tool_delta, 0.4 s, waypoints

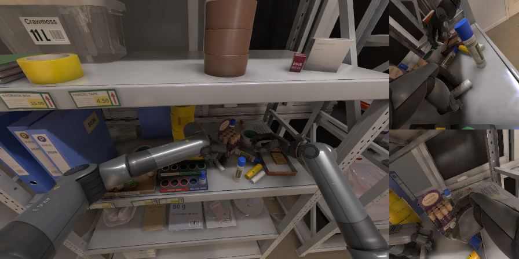R 265 432 485, -85 50 17, 20 1 98, 35, tips 17 21 124, 26 73 125, 6 73 124, -13 40 67. L 106 518 464, 3 100 1, -91 3 -41, 37, tips 17 -20 123, 26 -74 124, 6 -73 124, -13 -40 67. Base. Camera 1535, 0 58 81, 100 0 0

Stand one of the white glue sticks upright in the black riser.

R500500500t500500500i500500500m500500500r500500500 L500500498500500500484t501487498i499506499m500506498r500500497 B500500500
